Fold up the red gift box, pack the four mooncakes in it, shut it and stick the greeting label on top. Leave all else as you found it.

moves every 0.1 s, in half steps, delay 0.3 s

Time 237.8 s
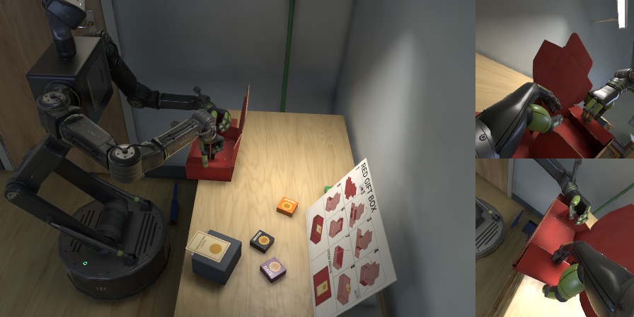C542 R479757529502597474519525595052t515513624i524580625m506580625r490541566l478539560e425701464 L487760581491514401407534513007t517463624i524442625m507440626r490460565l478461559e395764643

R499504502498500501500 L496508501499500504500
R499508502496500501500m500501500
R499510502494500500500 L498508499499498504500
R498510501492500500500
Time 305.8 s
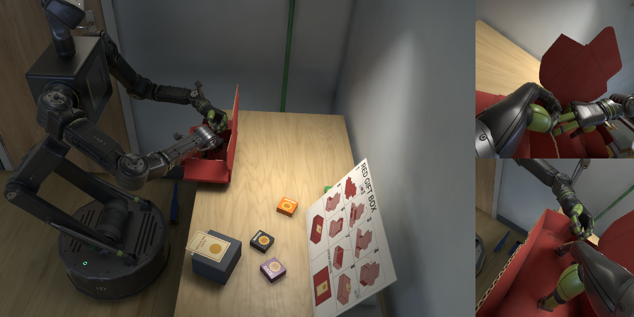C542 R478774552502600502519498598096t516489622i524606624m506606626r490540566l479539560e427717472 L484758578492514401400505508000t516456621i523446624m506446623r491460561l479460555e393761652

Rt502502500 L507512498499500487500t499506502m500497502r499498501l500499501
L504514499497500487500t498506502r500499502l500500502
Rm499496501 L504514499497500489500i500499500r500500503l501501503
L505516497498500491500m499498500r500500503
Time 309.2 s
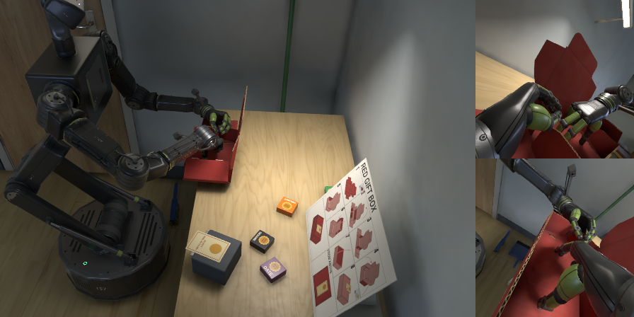C542 R478774552502600502519498598096t516490622i524606624m506606625r490540566l479539560e427717472 L487760578496514401406533509000t518456622i524442625m507441625r490459565l478460559e394765641

hold
Rm499498501
hold
hold
hold
hold
hold
hold
hold
Rm499498502
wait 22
Rt501502500
hold
R495522495
R496506491e501490496
R496484486e503478490 L493520494498498506500
R497456482t500499501 L493520496498498508500
R499428481t499497501m501499500 L491520495500500508500
R500410479m501501498
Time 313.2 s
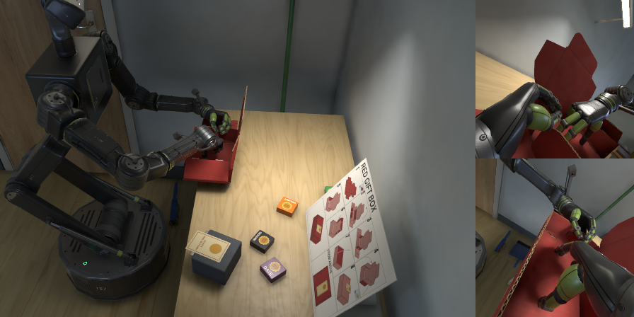C542 R478774551501600501519499598096t516491622i524606624m506609626r490540566l479539560e427716472 L487760578496514401406533509000t518456622i524442625m507441625r490459565l478460559e393765641

R496400476t499498500 L493520496498498506500
R496396470500500500500e492448475
R493402459500502500500m500501500
R485428436502506501500
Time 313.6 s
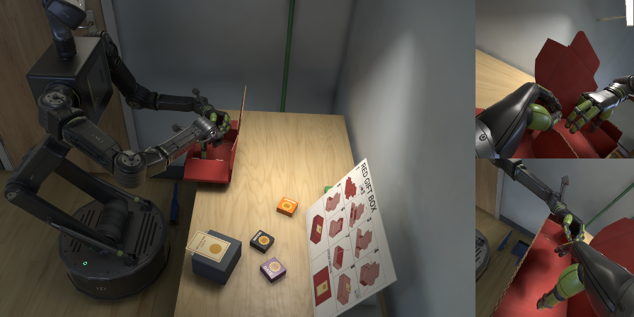C542 R478760547500600499520501598096t516488623i524606624m506605626r490540566l479539560e426709468 L487760578495515401405531510000t518456622i524442625m507440625r490459565l478460559e393765643

R477460412504510499500
R471482396504514499500
R467494387506516500500e412492428
R466498385506516500500
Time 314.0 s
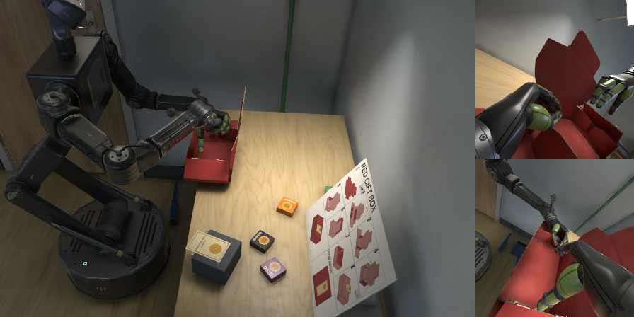C542 R476740537500600500522500598096t515488623i524606624m506606625r490540566l479539560e422700460 L487760578495515401405530509000t518456622i524442625m507440625r490459565l478460559e393765642

R468504385507514498500
R476518392514510496500
R488538403522506494500
R501564415530502490500
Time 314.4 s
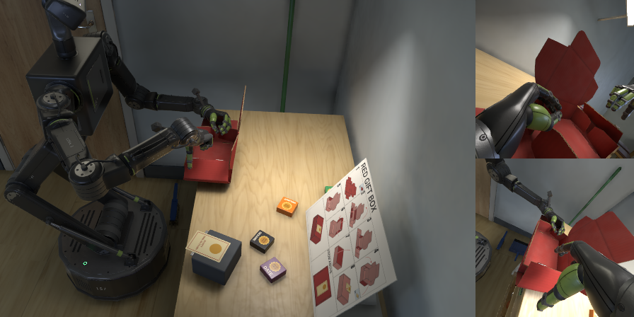C542 R469738513502600505533495594096t515488623i524606624m506607625r490540566l479539560e403699444 L487760578495515401405530509000t518456622i524442625m507440625r490459565l478460559e393765643

R510576426532498488500
R511564445528498489500
R509544467519498491500
R504520487
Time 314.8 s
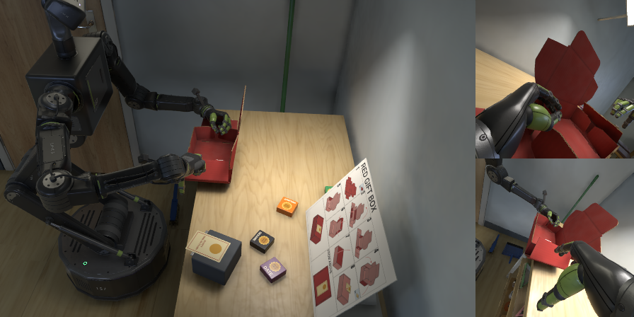C542 R466746492508597521537477590096t515488623i524606624m506606625r490540566l479539560e386702437 L487760578495515401405530509000t518456622i524442625m507440625r490459565l478460559e393765643

R501504498502500499500
R499498502500500500500
hold
Rt499509501i499511495m498511497r500498495l501499496
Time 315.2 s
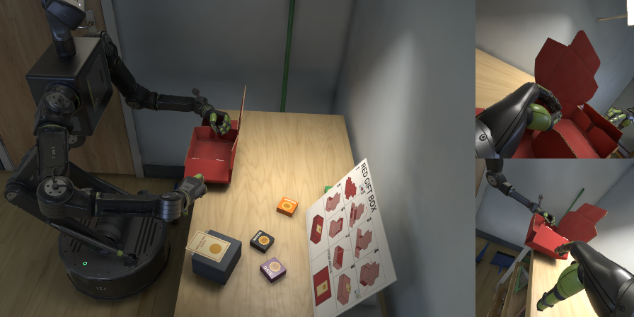C542 R468756484514592536533462586096t515488623i524606624m506606625r490540566l479539560e384707438 L487760578495515401405530509000t518456622i524442625m507440625r490459565l478460559e393765643

Rt498513502i499508496m498514496
Rt498528503i500507497m498514496r500498495l501499496
Rt498529502i501508496m499513495r500499496
Rt500528500i501509495m500511496
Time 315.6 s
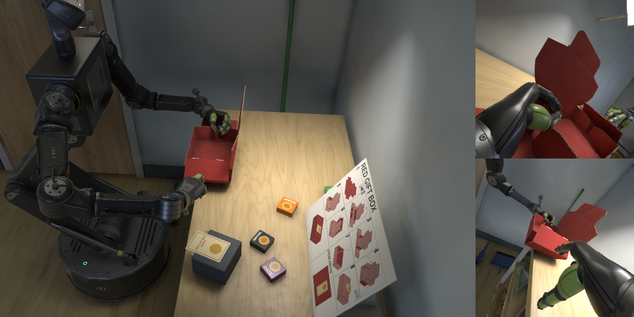C542 R468756484514592536533462586096t514495624i523613621m505616623r490539563l479538557e384707438 L487760578495515401405530509000t518456622i524442625m507440625r490459565l478460559e393765643

Rt502524498i501505497m500509496
Rt502517498i501505497m500506498
Ri500505497m500505498
Rm500504498
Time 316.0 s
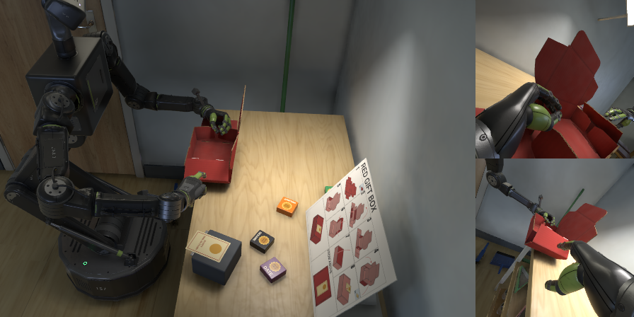C542 R468756484514592536533462586084t513525626i524621617m504629618r490538559l479538555e384707438 L487760578495515401405530509000t518456622i524442625m507440625r490459565l478460559e393765643

Ri500505496m500505498
Ri501505496
Ri501505496m500503499
hold
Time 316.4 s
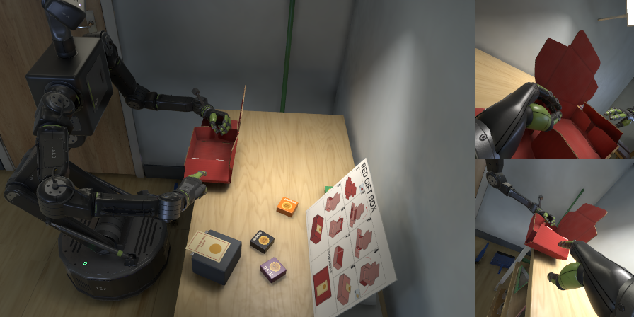C542 R468756484514592536533462586077t515539624i524625614m504635616r490538559l479538555e384707438 L487760578495515401405530509000t518456622i524442625m507440625r490459565l478460559e393765643

Ri500505496
Ri500505496
R499498504i500505496
R497498503i501505496e502490499
Ri501505496e502490499
Ri501505496
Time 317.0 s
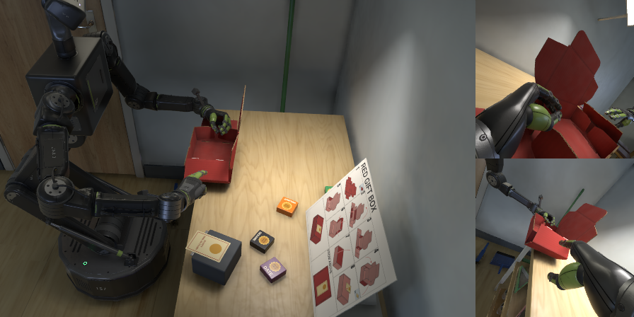C542 R468756484514592536533462586081t515539624i524630611m504639614r490538559l479538555e384707438 L487760578495515401405530509000t518456622i524442625m507440625r490459565l478460559e393765643

Ri500503497
Ri500501499
R504504514502498499500i500499500
R508512529505496497500
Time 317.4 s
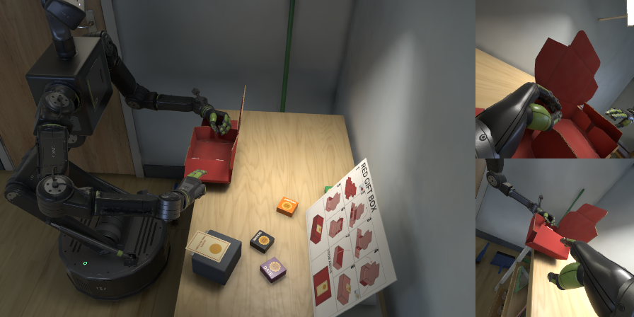C542 R467756484514592536533462586084t515539624i525636606m504639614r490538559l479538555e384706438 L487760578495515401405530509000t518456622i524442625m507440625r490459565l478460559e393765642

R513516543507494498500
R515518550509494496500
R515516552511494497500
R511514551511494497500i500500501
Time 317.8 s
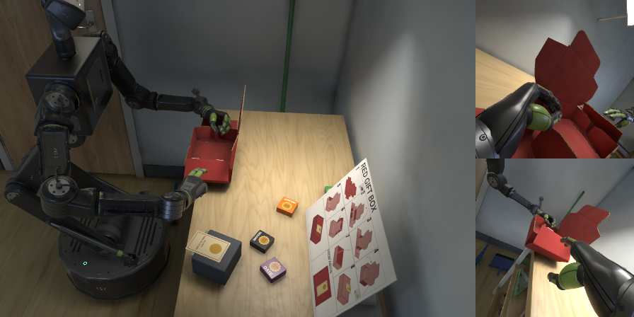C542 R469758488514591538531459586083t515539624i525634606m504639614r490538559l479538555e386707438 L487760578495515401405530509000t518456622i524442625m507440625r490459565l478460559e393765642

R509510550511492497500
R509506550509492496500i500500501
R509504548507494496500
R508504546507494498500i500501499
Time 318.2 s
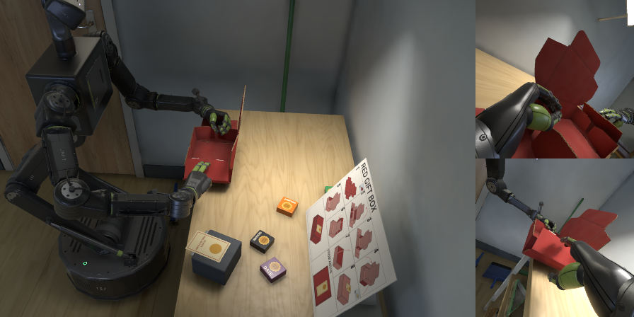C542 R472762499514587547526451584083t515539624i525635606m504639614r490538559l479538555e391713442 L487760578495515401405530509000t518456622i524442625m507440625r490459565l478460559e393765642

R507506541504494499500i500502498
R504504538
R503502534498498499500i500502498
R501502534496498501500t501501500
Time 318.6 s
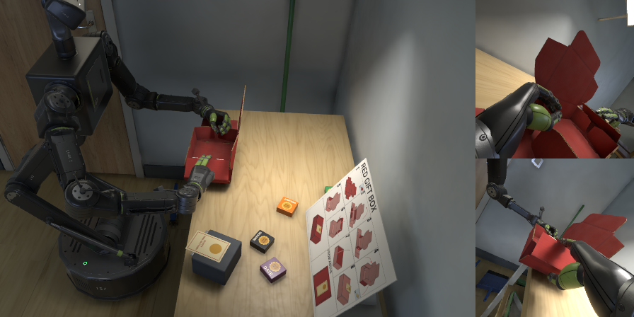C542 R474763509513584552520446582083t515539624i525634607m504639614r490538559l479538555e396718445 L487760578495515401405530509000t518456622i524442625m507440625r490459565l478460559e393765642

R500502531496500501500t501502500
R500502531496500501500i500503498
R499500527t501503499
R500500521498500501500t501503498i500501499
